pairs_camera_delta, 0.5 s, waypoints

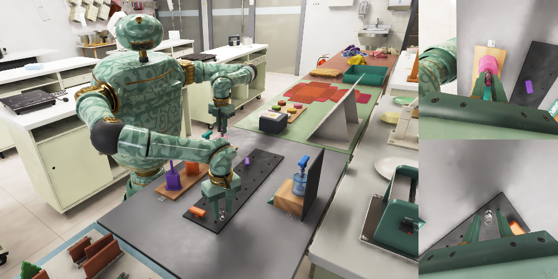R 40 223 823, 5 89 46, -88 25 -40, 34. L 57 -43 1179, 5 89 46, 77 26 -58, 16. Base. Camera 616, -5 -89 -46

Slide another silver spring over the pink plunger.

R: position x=+0 y=+0 z=+0 rotation rx=-0.3 ry=+0.0 rz=-0.1 grip=-24 | L: position x=+0 y=+4 z=+1 rotation rx=-0.1 ry=-0.2 rz=-0.2 grip=+14 | base forward=+0 left=+0 turn_left=+0.0
